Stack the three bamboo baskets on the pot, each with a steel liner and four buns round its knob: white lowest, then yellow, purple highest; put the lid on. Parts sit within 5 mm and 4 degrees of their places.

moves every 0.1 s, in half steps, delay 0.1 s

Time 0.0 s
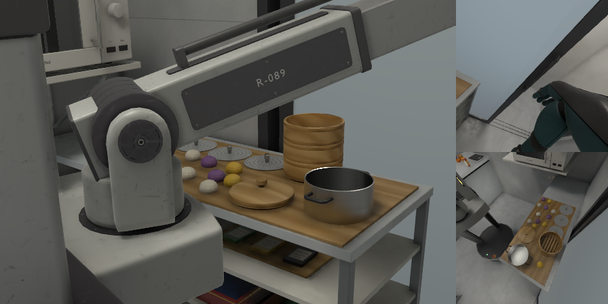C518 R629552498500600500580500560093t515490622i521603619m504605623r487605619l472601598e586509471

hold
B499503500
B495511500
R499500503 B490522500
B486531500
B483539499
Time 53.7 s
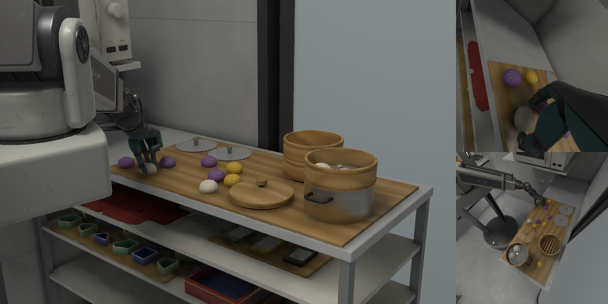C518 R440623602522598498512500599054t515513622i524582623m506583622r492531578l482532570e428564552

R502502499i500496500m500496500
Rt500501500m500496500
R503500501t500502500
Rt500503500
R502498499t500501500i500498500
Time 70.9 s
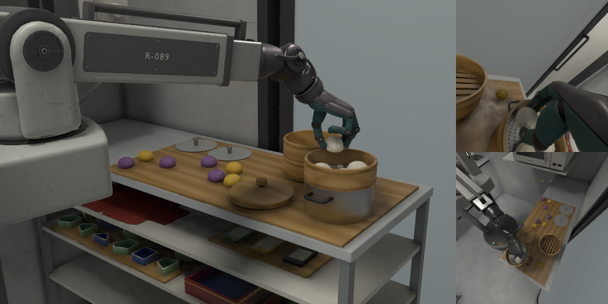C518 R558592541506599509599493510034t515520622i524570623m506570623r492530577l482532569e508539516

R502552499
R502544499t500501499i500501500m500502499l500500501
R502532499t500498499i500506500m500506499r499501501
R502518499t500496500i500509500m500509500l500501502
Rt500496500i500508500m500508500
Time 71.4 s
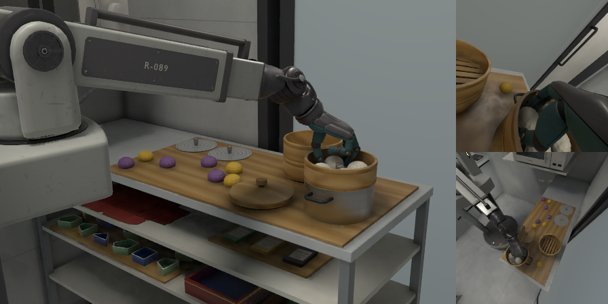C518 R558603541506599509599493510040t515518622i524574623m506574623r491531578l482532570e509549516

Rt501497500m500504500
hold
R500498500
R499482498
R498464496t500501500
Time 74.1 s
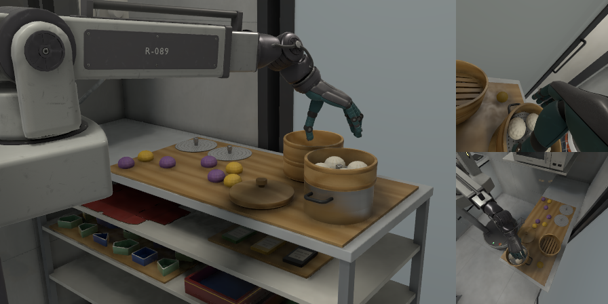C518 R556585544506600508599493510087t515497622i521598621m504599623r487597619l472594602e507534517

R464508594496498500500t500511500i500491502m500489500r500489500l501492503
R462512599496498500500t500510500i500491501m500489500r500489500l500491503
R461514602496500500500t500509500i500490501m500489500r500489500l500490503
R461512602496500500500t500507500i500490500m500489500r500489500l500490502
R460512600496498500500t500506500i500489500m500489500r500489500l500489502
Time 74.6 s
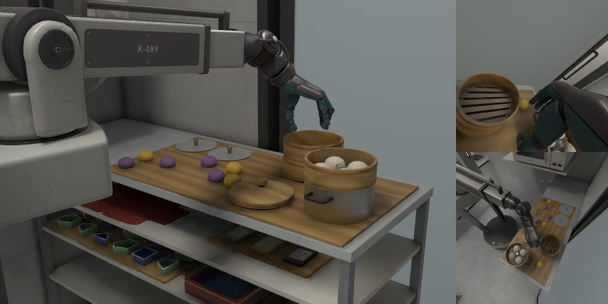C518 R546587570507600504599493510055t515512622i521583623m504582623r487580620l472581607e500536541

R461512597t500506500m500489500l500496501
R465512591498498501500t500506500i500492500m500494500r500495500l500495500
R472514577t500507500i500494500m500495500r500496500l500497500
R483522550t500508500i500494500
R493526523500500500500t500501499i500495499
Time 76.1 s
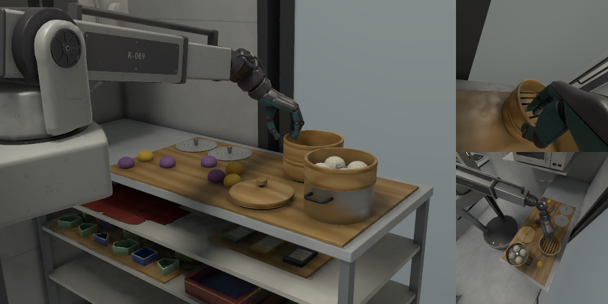C518 R535602595507600501599493512026t515527622i521568623m504568623r487568620l472571608e492548567

R501532497
R502518499
hold
hold
Rt500501500m500498500r500497500l501497500
Rt500504500i500496500m500494500r500494500l501494500
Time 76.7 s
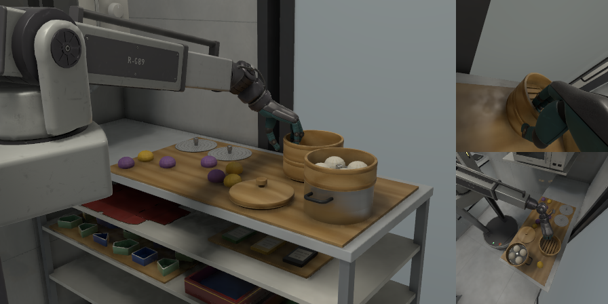C518 R535608595507600501599493512026t515527622i521568623m504568623r487568620l472571608e492554567

Rr500494500
Rt500504501i500496500m500494500r500494500l500495500
Rt500503501i500496500m500494500r500494500l500495500
Rt500504500i500496499m500494499r500494500l500495500
Rt500505500i500496499m500494500r500494500l500495500
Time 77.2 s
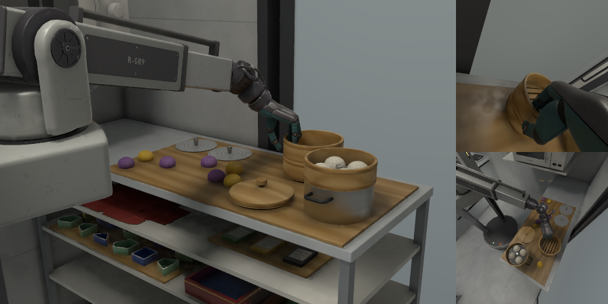C518 R535608595507600501599493512014t515532622i521562623m504559623r487559620l473562608e492554567

Rt500505500m500495500r500494500l500494499
Rt500505500i501500500m500495500r500495500l500494499
Rt500505500
Rt500506500l500499500
Rt500501499m500500499l500504501
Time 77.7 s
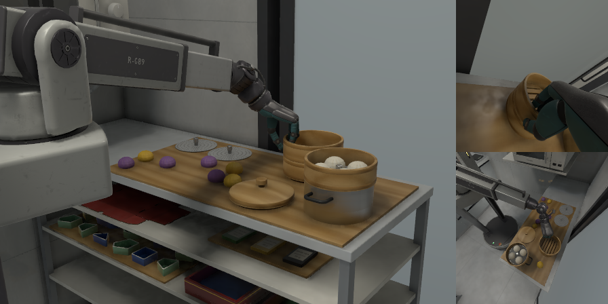C518 R535608595507600501599493512004t515537623i521560622m504553623r487552620l472555607e492554567

Rt500503499i500504501m500499500r500501499
Rt501516493i499497499m500495497l500502500
Rt503528486i499489497m501491496l500498500
Rt505535479i499482494m501487493
R502498499m501486493r501494498l501500500
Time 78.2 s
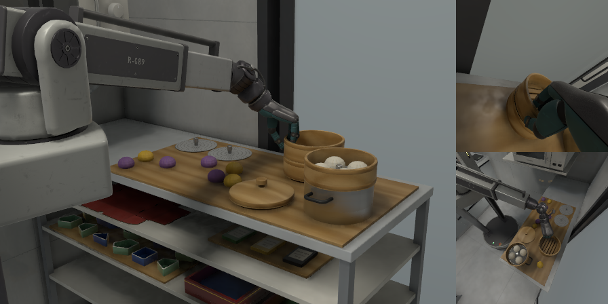C518 R535608595507600501599493512000t516542621i521560622m504553623r487554619l472557608e492554567

R502488499t504531481r501494497l501499500
R502478499t503528484i499486495l500498500
R502468499t498521489i499491497m496488494r501497499l500499500
R501462497r501499500l500499500
R501464497l500499500
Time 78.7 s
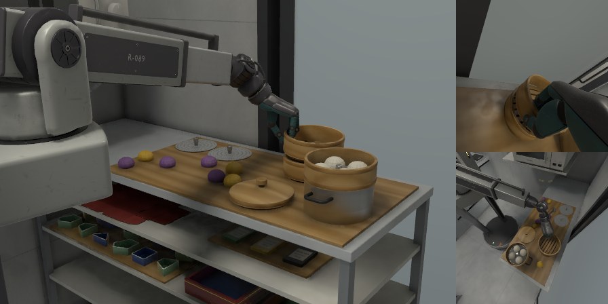C518 R535603595507600501599493512000t518542621i521560622m506553623r488551618l473556607e492551567

R502472499t499525487i500487496r500498499
Rt500527484i500485495m502487493r500497499l500499500
R502496499t500530482i500483494m502486492l500499500
R502498499l500499500
Rt499530482r501497499l500499500
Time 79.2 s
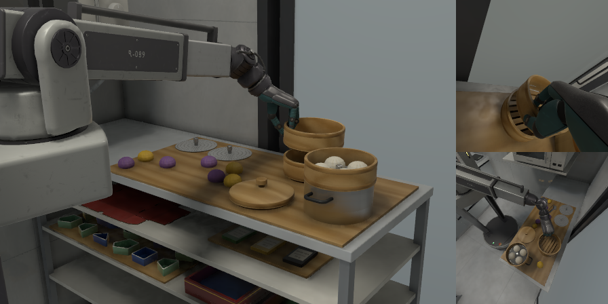C518 R535598595507600501599493512000t518543621i521560622m502552623r488551619l473554607e492546567

R504496498l500499500
R503478497500502500500
R503454492500506500500
R506436475499512498500
R510428456499516498500t497529482m502486492r500496498l501500500
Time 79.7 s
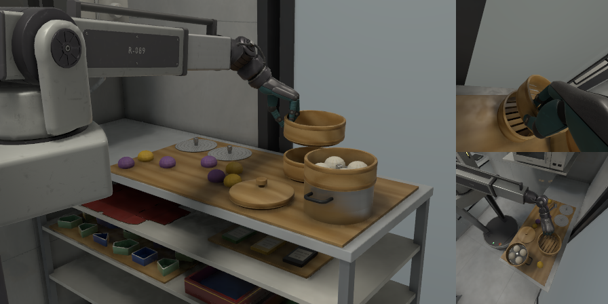C518 R535591594507600501599493508000t518543621i522560622m503552623r488551619l473554607e492541567

R513440428497518499500
R516460407497520497500
R518480397497522497500
R519492392497522497500t496529483r500497499l499500500
R520496390497522497500
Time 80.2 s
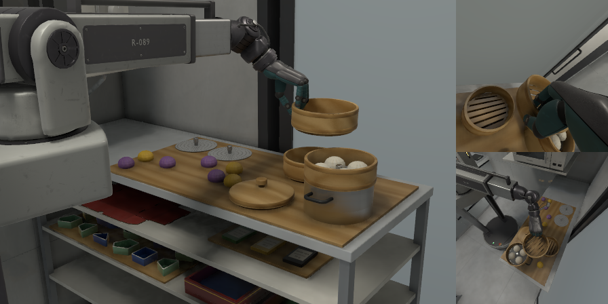C518 R539580571509600498599491490000t518543621i522560622m503552623r488551618l474554607e492530554

R520496391497522499500
R518498401497518499500m502485491l500499500
R516502415497512499500
R513514443497506499500t495529483
R507524472
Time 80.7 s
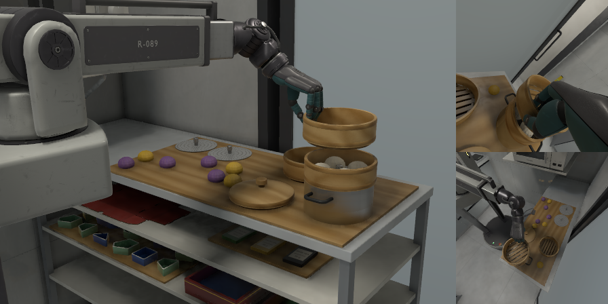C518 R543579545509599495596490475000t518543621i522560622m504552623r487551619l473554607e494530534

R504518489
Rt494528483r501498499
hold
hold
R502514499t493528483r500496498
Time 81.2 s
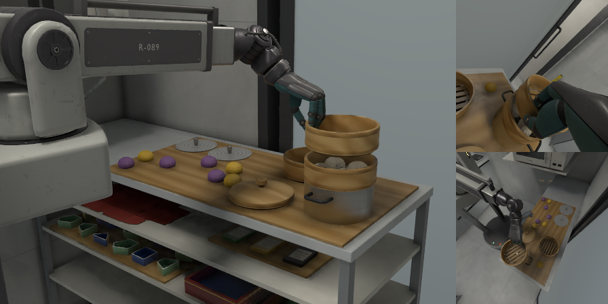C518 R544582543509599494596490475000t518543621i522560622m504552623r488551619l473554607e495533531

R502528499
R502528499
R502524499
R502522499
R502518499t492528484r501497499l501499500
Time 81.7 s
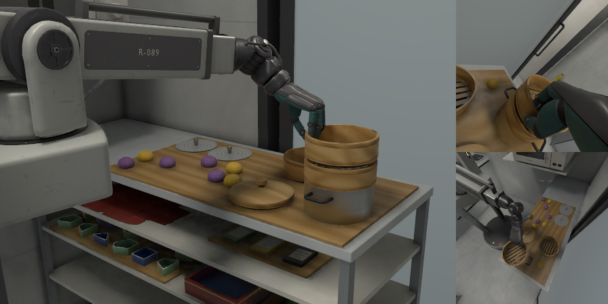C518 R544589543509599494596490475000t518542621i522560622m504552623r487551618l473554607e495538531

hold
hold
R502504499
R499504498t498521490i499488496m501488494r501498499
R499506498t497508497i499496499m501496498r500499500
Rt500499500i500501500m501500500r500501500l500501500
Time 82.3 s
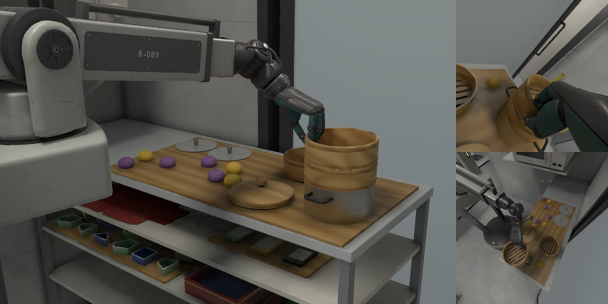C518 R543590543509599494596489475000t518542621i522560622m503552623r488551619l474554607e494539531

Rm502501500
R502504499t499499500i501501500m500501500r500501500l500502500
Rt499499500r500501500
R503502501t499498499i500503500m500503499r500503500l500503500
Rt498491499i500508500m500509499r500510500l500508501
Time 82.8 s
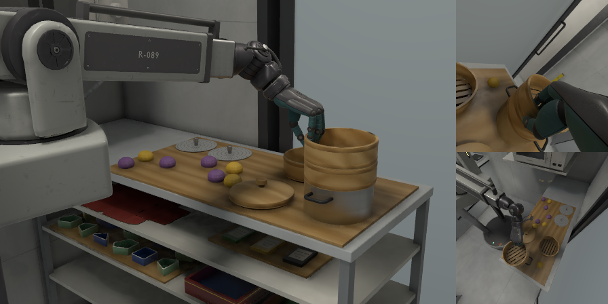C518 R543591543509599494596489475004t518540622i522562622m503554623r488553619l474555607e494540531

Rt498487500i500513501m501513500r500514501l498512501
R502500499t498490501i499510501r500510500l499510500
Ri499504500r500507500
R502498499m500501500l500503500
R502482499i500498500
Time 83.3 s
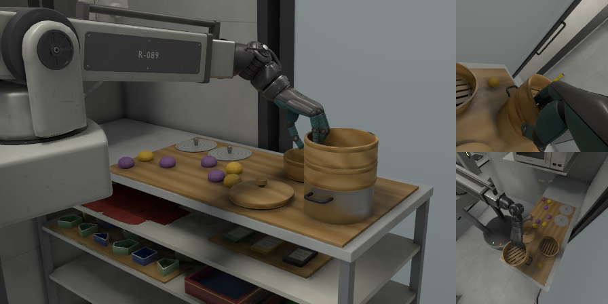C518 R543591543509599494596489475028t515528622i521574623m504567623r488567619l473568608e494540531

R502464499i500498500
R502450499i500497500l500501500
R502444499l499502500
R502452499i500497500l499502500
R502466499i500497500
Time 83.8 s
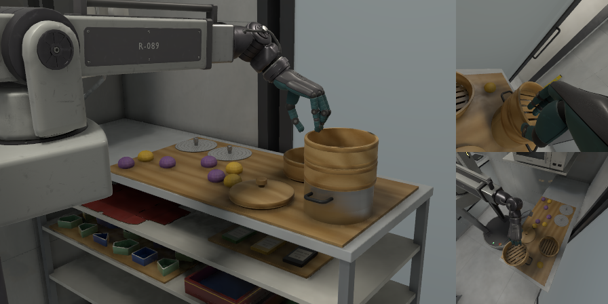C518 R543580543509599494596489475026t515527622i521571623m504567623r488568619l472570608e494532531

R502484499i500497500
R503496501
R503500501
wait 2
Rt499497501i500505501m500502501r500499500
Rt499485503i501517501m500512502r500490496l501497500
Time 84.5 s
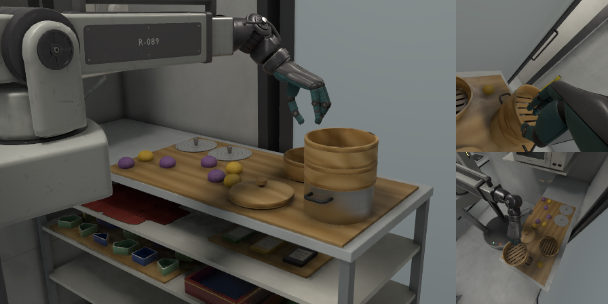C518 R543576543509599494596489475025t515527622i521567623m504567623r488568619l472571608e494528531

Rt499472502i502528498m501525502r502475483l505479494
Rt500470499i502526496m502532499r503470471l509466479
Rt501476497i502520495m502527497r504477468l509468466
Ri501511497m502515498r502487475l505482472
Rm501506499l503494484
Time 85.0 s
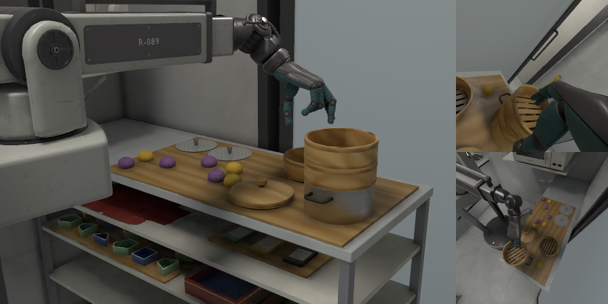C518 R543576543509599494596489475087t515496623i523598621m505599624r490537593l480538590e494528531

Rr500498493
R503498501t500502500i500499501m500498500r500499497l501500495
R497486508500498500500t500505500i500495502m500494500l501500496
R492476521501494502500t500509500i500492502m500491500
R482492546501490502500t500510500i500491503m500490500
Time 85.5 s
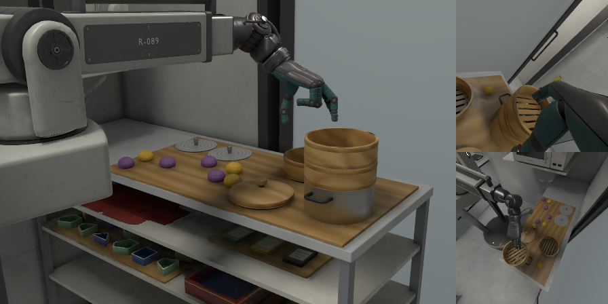C518 R543575544510599494596489475093t515493622i524602620m506603623r491531578l481532572e494527532

R470514569501486502500t500511500i500490502m500489500
R463528583501482502500t500511500m500489500
R461532586502480504500t499511500i500492501m500489500
R461532588502478504500t499509500i500492501m500489500
R461532588502476504500t500506500i500490500m500489500
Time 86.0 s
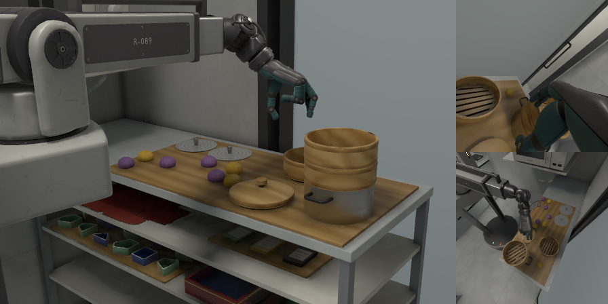C518 R534578562509600496599491489064t515509622i523589623m506586623r491531578l481532571e488529544

R460532589502474504500t500505500i500489500m500489500
R460532589502474504500t500505500i500490500m500489500
R461532588501474506500t500506500i500490500m500495500
R461532588501474506500t500507500i500495500m500496500
R462530590502474504500t500507500i500495500
